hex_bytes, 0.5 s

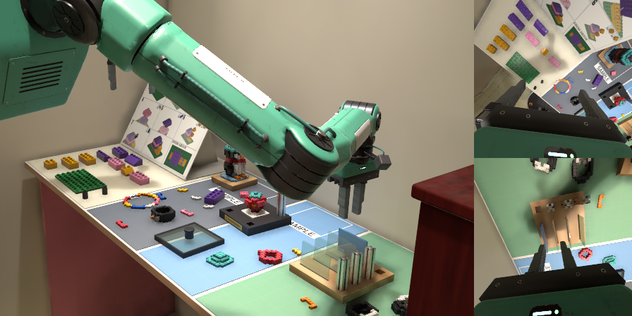R 259 563 1252, -1 100 0, -81 0 -59, 30. L -289 418 1750, 0 100 0, 95 0 -30, 110. Base. Camera 709, 1 34 94, 100 -2 0

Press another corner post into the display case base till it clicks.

B728638E081080C7C9B947FF804800800800800000800800800
